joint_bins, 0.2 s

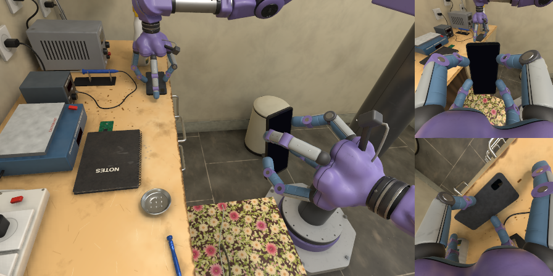R joints 27 34 60 67 -112 42, 588 -592 773, 0 1 -100, 93 -37 0, 56, tips 0 -38 178, 128 0 171, 0 38 179, -127 0 171. L joints 13 1 87 113 -113 92, 553 10 925, 0 -96 -28, -71 -20 68, 80, tips 0 51 178, 50 -8 178, 7 -49 177, -52 6 178. Camera 903 209 1264, -44 -58 -68, -84 54 8

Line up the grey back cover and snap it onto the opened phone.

127 130 132 132 124 132 54 128 130 127 126 128 129 128 126 126 130 128 129 128 128 128 128 128 128 85 128 128 128 128 128 128 128 128 128 128 128 128
